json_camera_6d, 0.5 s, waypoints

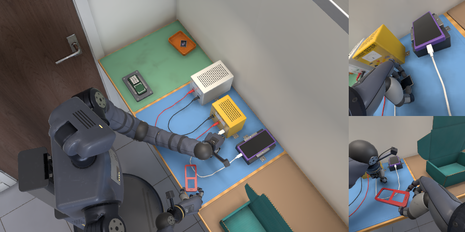R 71 305 1455, 0 -34 94, 100 -2 0, 29, tips 15 17 124, 15 76 125, 6 45 63, -10 43 56, -22 41 51. L 188 152 1603, 0 42 91, -58 74 -34, 16, tips 17 -25 107, 17 -67 108, 6 -45 63, -10 -42 56, -22 -42 51. Base. Camera 2372, 0 -42 -91
{"right": {"position": [0.071, 0.305, 1.455], "rotation": [-0.016, -0.940, -0.340, 1.000, -0.016, -0.002], "gripper": 0.029, "thumb": [0.015, 0.017, 0.124], "index": [0.015, 0.076, 0.125], "middle": [0.006, 0.045, 0.063], "ring": [-0.010, 0.043, 0.056], "little": [-0.022, 0.041, 0.051]}, "left": {"position": [0.188, 0.152, 1.603], "rotation": [0.816, 0.522, -0.248, -0.578, 0.740, -0.344], "gripper": 0.016, "thumb": [0.017, -0.025, 0.107], "index": [0.017, -0.067, 0.108], "middle": [0.006, -0.045, 0.063], "ring": [-0.010, -0.042, 0.056], "little": [-0.022, -0.042, 0.051]}, "base": [0.000, 0.000, 0.000]}

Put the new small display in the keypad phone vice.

{"right": {"position": [0.070, 0.306, 1.454], "rotation": [-0.019, -0.940, -0.340, 1.000, -0.020, 0.000], "gripper": 0.013, "thumb": [0.017, 0.039, 0.120], "index": [0.017, 0.053, 0.121], "middle": [0.006, 0.045, 0.063], "ring": [-0.011, 0.042, 0.056], "little": [-0.021, 0.041, 0.051]}, "left": {"position": [0.161, 0.152, 1.563], "rotation": [0.807, 0.533, -0.255, -0.591, 0.732, -0.339], "gripper": 0.001, "thumb": [0.017, -0.028, 0.105], "index": [0.018, -0.061, 0.106], "middle": [0.006, -0.045, 0.063], "ring": [-0.011, -0.043, 0.056], "little": [-0.021, -0.042, 0.051]}, "base": [0.000, 0.000, -0.001]}
